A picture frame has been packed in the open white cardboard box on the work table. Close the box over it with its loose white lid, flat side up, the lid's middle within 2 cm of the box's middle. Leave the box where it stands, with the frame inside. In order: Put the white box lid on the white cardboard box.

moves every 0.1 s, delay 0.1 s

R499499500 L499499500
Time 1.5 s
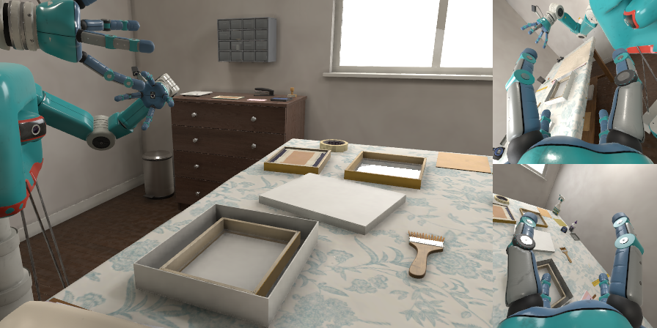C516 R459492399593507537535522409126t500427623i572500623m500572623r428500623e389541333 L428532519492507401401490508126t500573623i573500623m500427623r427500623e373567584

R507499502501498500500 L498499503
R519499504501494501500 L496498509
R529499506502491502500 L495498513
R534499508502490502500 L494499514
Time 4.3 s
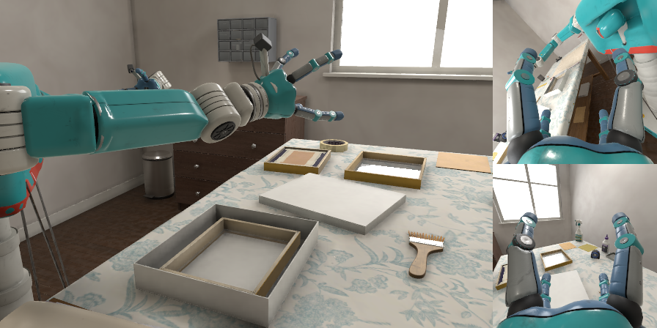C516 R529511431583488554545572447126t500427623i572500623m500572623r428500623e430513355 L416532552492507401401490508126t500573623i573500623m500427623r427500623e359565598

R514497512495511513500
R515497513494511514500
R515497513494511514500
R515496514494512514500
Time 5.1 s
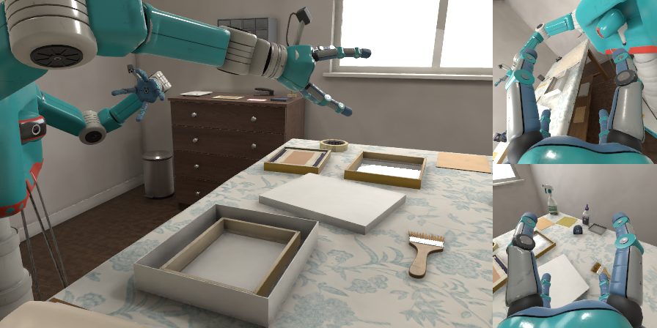C516 R544510441593529523496570429126t500427623i572500623m500572623r428500623e440487382 L416532552492507401401490508126t500573623i573500623m500427623r427500623e359565598

R511496511496509511500
R510496509496508509500
R508497507497507508500
R505497506498505506500
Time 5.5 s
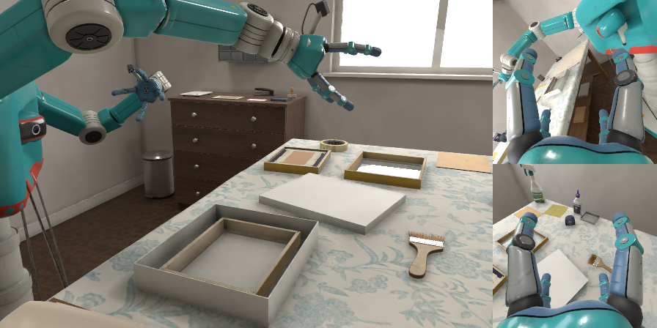C516 R548509445590543510477564427126t500427623i572500623m500572623r428500623e444484396 L416532552492507401401490508126t500573623i573500623m500427623r427500623e359565598

R502498503
hold
hold
hold
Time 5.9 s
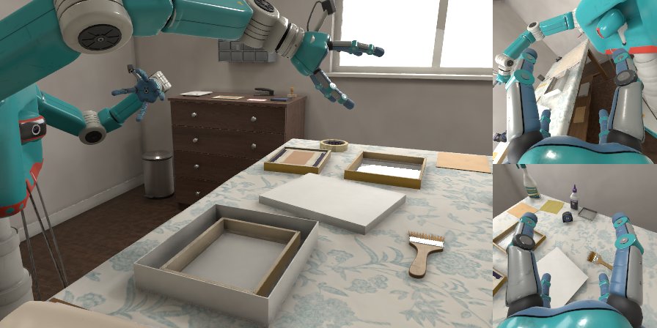C516 R549509446589545508474563427126t500427623i572500623m500572623r428500623e444484398 L416532552492507401401490508126t500573623i573500623m500427623r427500623e359565598

hold
hold
R498497499 L499498499
hold
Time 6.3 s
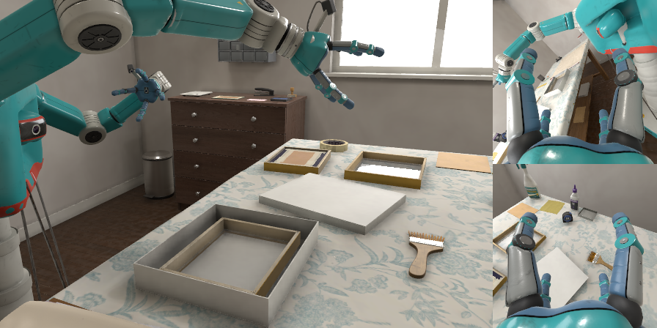C516 R549509446589545508474563427126t500427623i572500623m500572623r428500623e444484398 L416532552492507401401490508126t500573623i573500623m500427623r427500623e359565598

hold
L498498500
hold
hold
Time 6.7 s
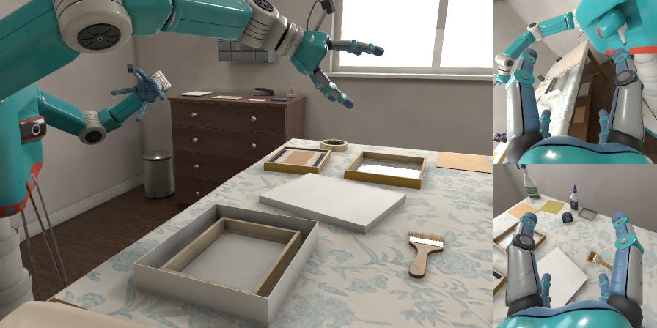C516 R549509446589545508474563427126t500427623i572500623m500572623r428500623e444484398 L416531552492507401401490508126t500573623i573500623m500427623r427500623e359565598

R499500500 L499501499
R499506500e503513498 L500506499e502509498
R499513500500500501500e505524495 L500512500e503518497
R500520499e506531494 L500518500e503524497
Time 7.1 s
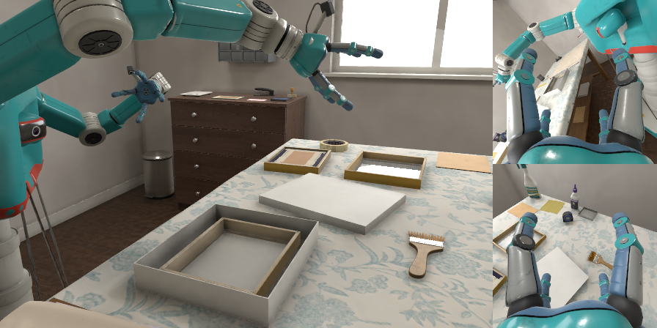C516 R549513446589546508474563427126t500427623i572500623m500572623r428500623e445489397 L416535552492507401401490508126t500573623i573500623m500427623r427500623e359569597

R500522499e506532494 L499522500e502526497
R499526500e506533494 L499526500e501528497
R499523500e505530495 L499523500e502526498
R500519499e504527496 L500519499e502524499
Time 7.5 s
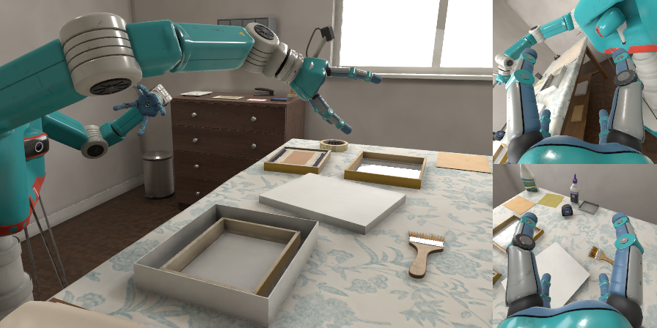C516 R549524446588546507474563427126t500427623i572500623m500572623r428500623e447503395 L416546552492507401401490508126t500573623i573500623m500427623r427500623e360580596

R499518500e504526497 L499518499e502523499
R499520500e504526497 L499519499e502524499
R499520500e504527497 L499520500e502524499
R499519499e504526497 L499520500e502524500
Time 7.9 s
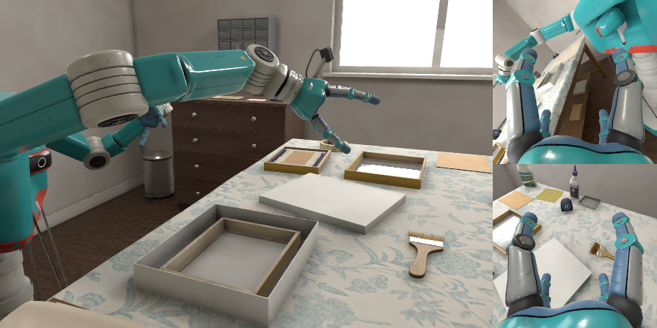C516 R549533446589546508474563427126t500427623i572500623m500572623r428500623e449514393 L416555552492507401401490508126t500573623i573500623m500427623r427500623e361590595

R499519499e504526497 L499519500e502524500
R499519500e504527497 L499520500e502524500
R499520500e505528497 L499520500e502524500
R499519499e504527497 L499519499e503524500
